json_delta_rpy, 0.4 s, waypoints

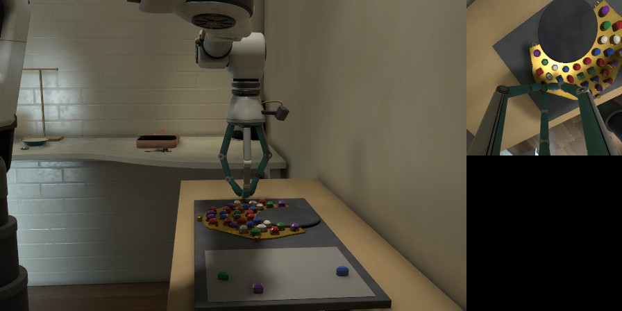R 431 275 43, 0 0 -100, -81 -59 0, 11, tips 0 -12 199, 10 6 199, -9 6 199. Base. Camera 468 -741 301, -6 98 -17, 100 6 0

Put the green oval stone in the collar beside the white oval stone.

{"arm": {"position": {"x": -1.2, "y": 0.4, "z": -7.0}, "grip": 0.00, "thumb": {"thumb_x": 0.0, "thumb_y": 5.0, "thumb_z": -2.0}, "index": {"index_x": -10.0, "index_y": -5.0, "index_z": -4.0}, "middle": {"middle_x": 7.0, "middle_y": -4.0, "middle_z": -3.0}}, "base": {"forward": 0.1, "left": -0.1, "turn_left": 0.0}}
